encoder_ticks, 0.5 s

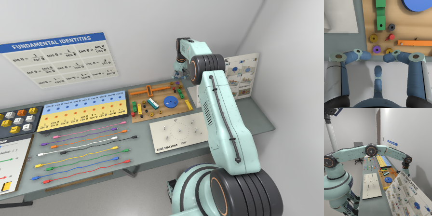R joints 7 68 41 0 65 -68, 693 -89 86, 2 -1 -100, 49 87 1, 30, tips 0 -26 135, 18 11 129, -18 11 129. Torso joints 319. Base. Camera 37 193 758, 53 -13 -84, -24 -97 0
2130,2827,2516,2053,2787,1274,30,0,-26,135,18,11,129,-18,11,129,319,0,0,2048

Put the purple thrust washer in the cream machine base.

2133,2893,2439,2053,2792,1278,5,0,-18,127,10,6,124,-10,6,124,319,0,0,2048
